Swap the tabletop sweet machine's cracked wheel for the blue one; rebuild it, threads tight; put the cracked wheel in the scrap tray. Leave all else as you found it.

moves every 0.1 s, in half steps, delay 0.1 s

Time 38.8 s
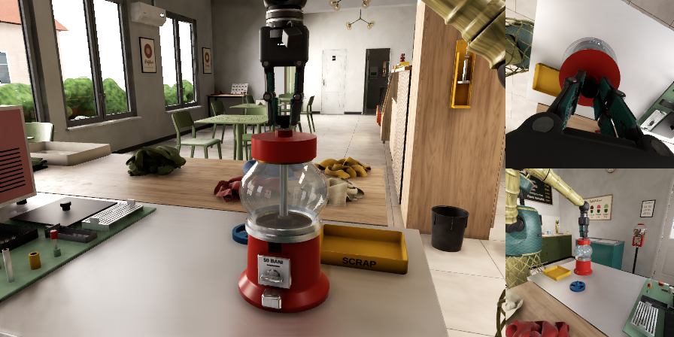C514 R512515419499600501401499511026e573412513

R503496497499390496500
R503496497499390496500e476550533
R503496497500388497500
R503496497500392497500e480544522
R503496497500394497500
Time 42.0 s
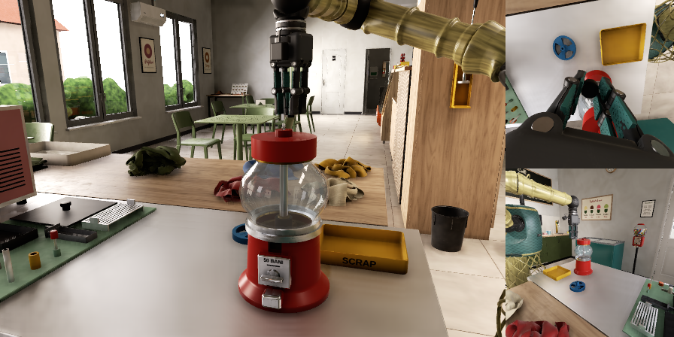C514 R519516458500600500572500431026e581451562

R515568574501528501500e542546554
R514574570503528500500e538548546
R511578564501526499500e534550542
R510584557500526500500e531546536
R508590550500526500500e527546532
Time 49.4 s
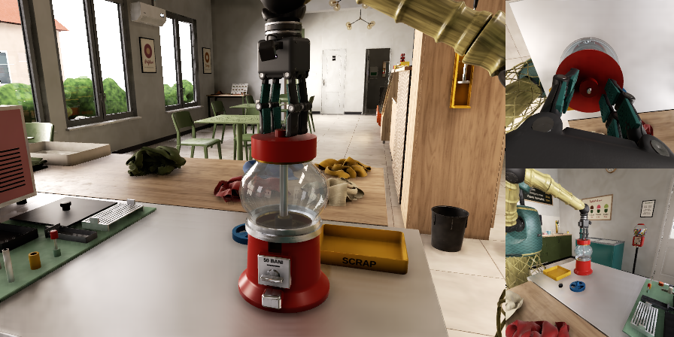C514 R512520420500600500426500568048e564432524

R500500500500500500468
hold
hold
hold
R501498499
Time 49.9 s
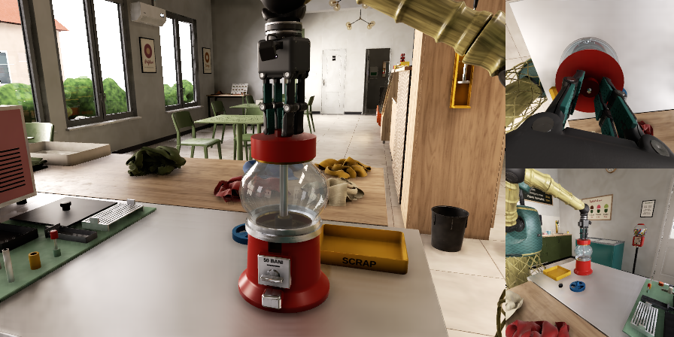C514 R512520420500600500426500568029e564432524

R501486499
R501470499
R501446499
R502426496500502500500e516478502
R502416496500506500500e517474500
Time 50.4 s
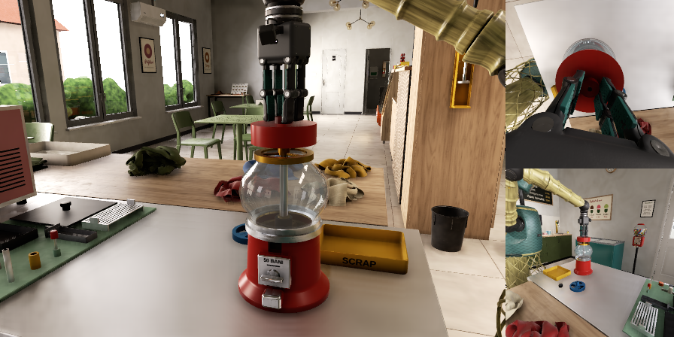C514 R512511420499600500427500568029e565429524

R497418500500508500500e520472498
R486436508500512500500e516478499
R471462519501516499500e507492502
R450492534501524499500e498504504
R431518546501534501500e494512505
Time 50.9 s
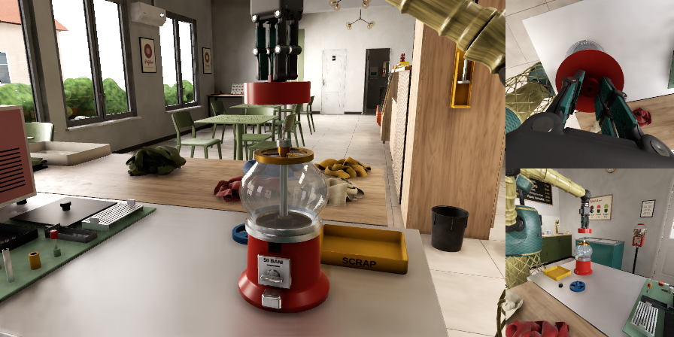C514 R508495422500600500435500576029e569424525

R421534550500544503500e490516504
R424544550500548503500e487518501
R428554546501550501500e484522498
R432566545500550500500
R437574541501550501500
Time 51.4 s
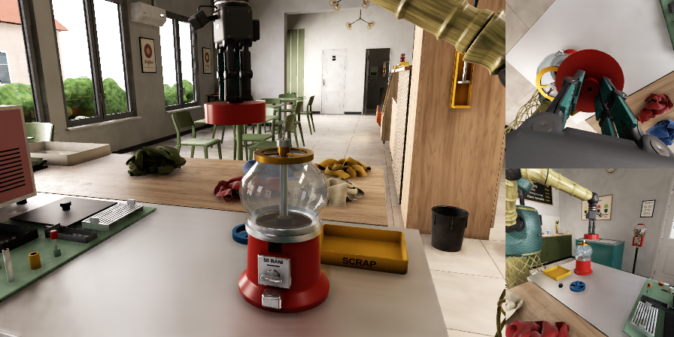C514 R488507435500600500472500596029e566429525

R444582537500552503500e479528492
R452586531500550503500e476532492
R460590527500550503500e475534491
R464594523501550501500e476532487
R470598520500550500500e474536484
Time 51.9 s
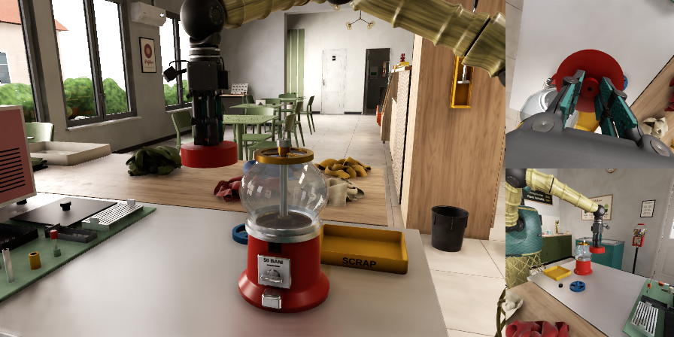C514 R474530445500600500519500598029e560437522

R476602515499550501500e475534482
R481602512500550503500e475536482
R486604508501550501500e475538479
R488604508501546501500e474540478
R491604505500538503500e475542479
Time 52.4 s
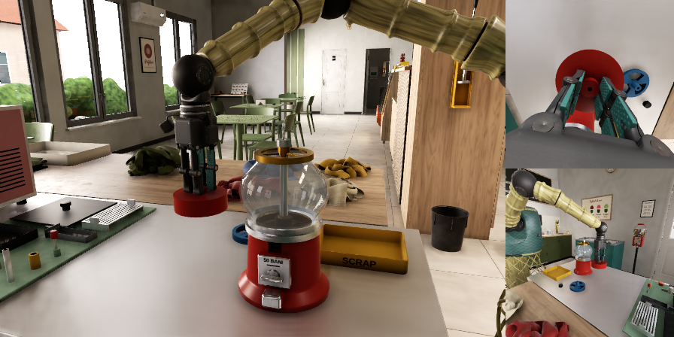C514 R468558449500600501561499579029e553447517

R497604503499528501500e475546479
R499596501499516501500e478546482
R500582500500508503500e481542485
R501558499
R503538497500500500500
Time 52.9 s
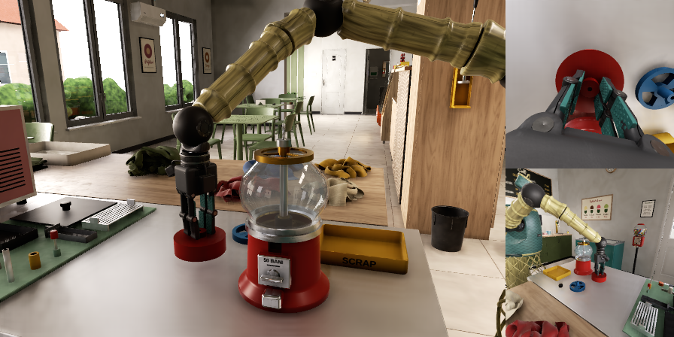C514 R466583450500600500575500567029e546459512

R501520499
R501512499
hold
R501500499
hold
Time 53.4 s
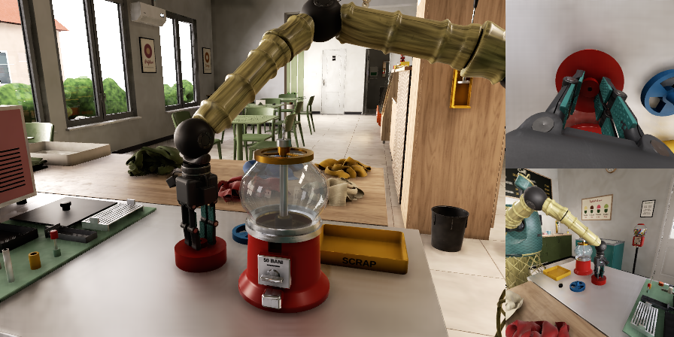C514 R466588449500600500574500567029e545462510

hold
R500500500
R500504500
R501508499
R501510499
R501498499
hold
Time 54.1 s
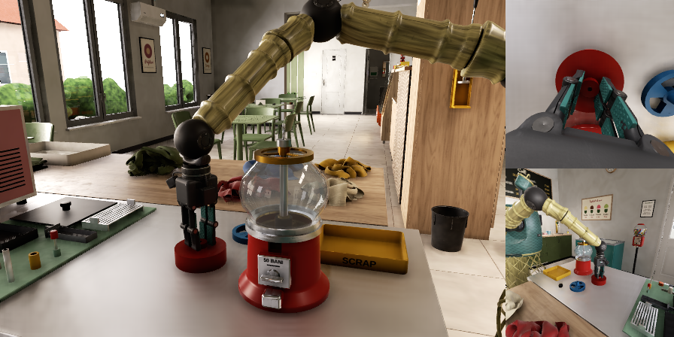C514 R466588449500600500574500567029e545463510

hold
hold
hold
hold
R500500500500500500519
hold
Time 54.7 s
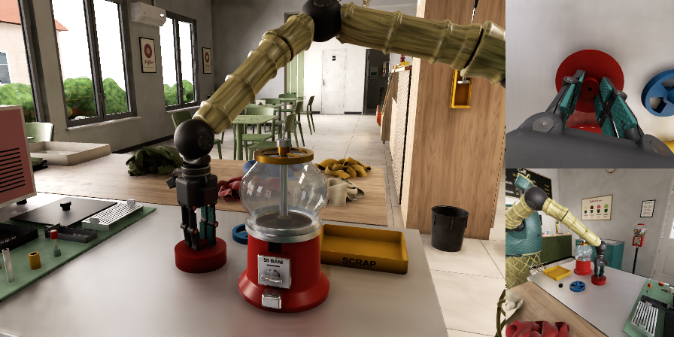C514 R466588449500600500574500567029e545462510

hold
R501496499
R501486499
R501470499
R501444499500502500500
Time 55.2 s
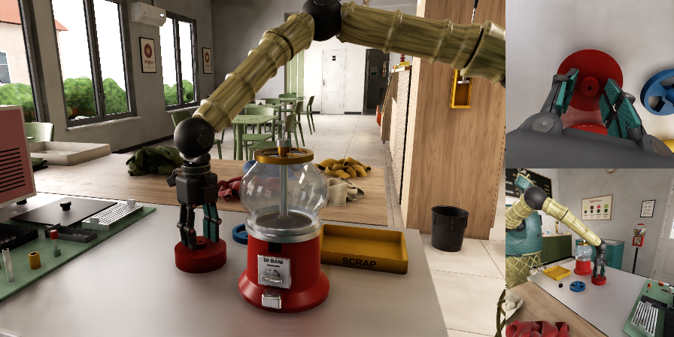C514 R467586449500600500574500567048e545462510

R501422499500504500500e518460516
R503406497500512500500e524450516
R506400497500520500500e525442509
R507398496500528500500e527438505
R510402493501534499500e525442501
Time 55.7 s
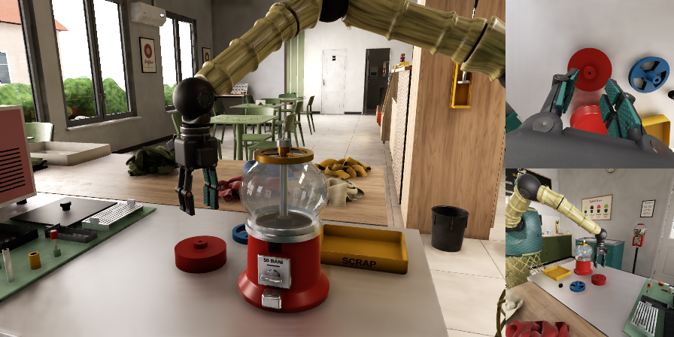C514 R467564449499600500582501558048e550449513

R513406490501538499500e526444498
R514410489500538500500e527444497
R517412486500536500500e528444495
R522412485501536499500e530444491
R527414482501536499500e531442490
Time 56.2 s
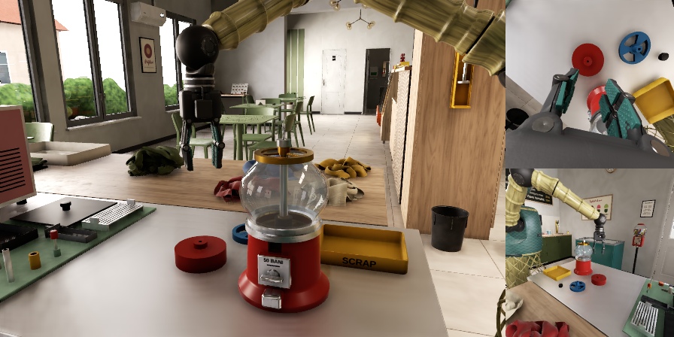C514 R471539446499600500596501527048e558434513

R532416478500536500500e534442490
R539420474499536499500e536442488
R545426472500536497500e537444487
R550434466501536499500e539444483
R556442461500536500500e542444480
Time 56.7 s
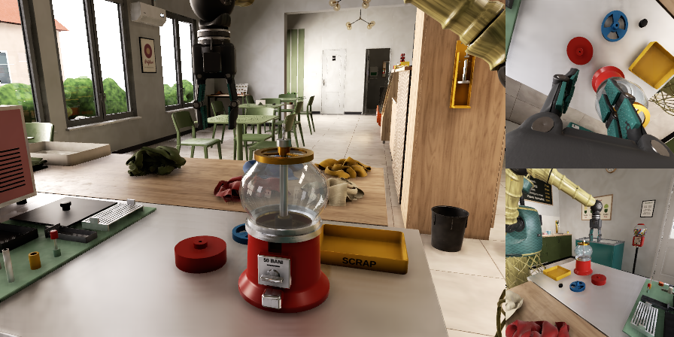C514 R481518440499600500600501493048e568418511

R565454455500536500500e542446477
R574466453500536500500e540448473
R579480450501534499500e541446464
R581492446500530497500e551434435
R575500448499522499500e558430415
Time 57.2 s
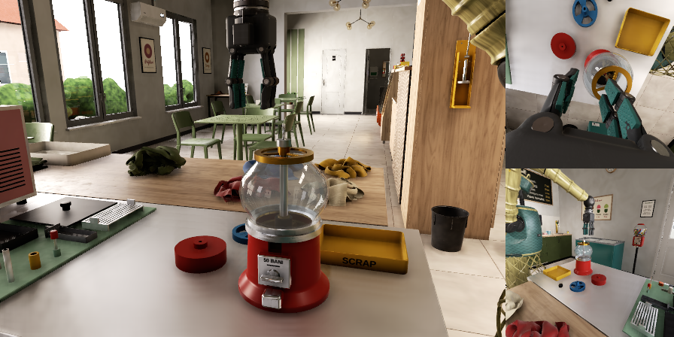C514 R500508428499600500592501461048e579402504

R564506457500512500500e553442417
R543512473e534464437
R522518488e515484461
R507518499499502499500e505492473
R501512499e502496479
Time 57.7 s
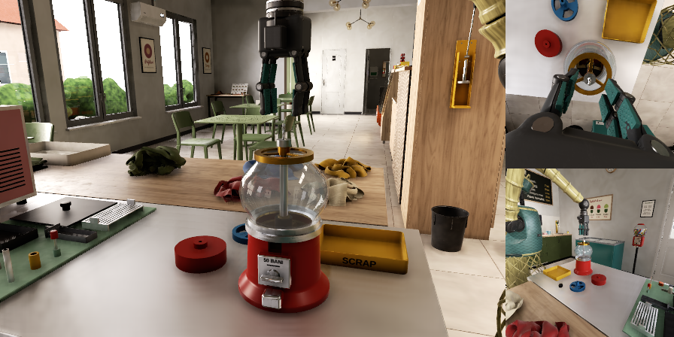C514 R513512420499600500588501453048e591390485

R501504499500500500500
hold
hold
hold
R500500497500506500500e505496485
